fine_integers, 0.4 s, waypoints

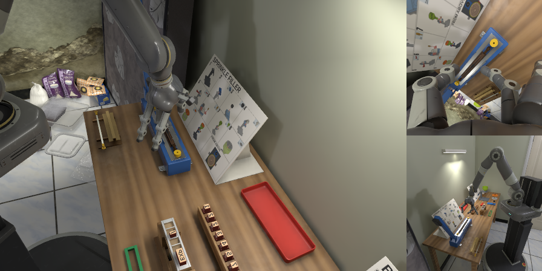R 469 -251 205, 30 1 -95, -95 10 -30, 46, tips 0 -45 176, 30 125 157, 0 25 178, -30 125 157. Base. Camera -217 -700 868, 67 32 -67, 48 -88 6
46936,-25136,20511,-19407,21451,-2831,4628,0,-4493,17620,3034,12490,15662,0,2465,17821,-3034,12489,15664,0,0,0

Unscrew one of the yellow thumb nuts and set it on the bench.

44639,-27799,17173,-14062,27302,-574,2339,0,-2543,17628,3034,12496,15657,0,1951,17811,-3034,12495,15657,95,0,-9
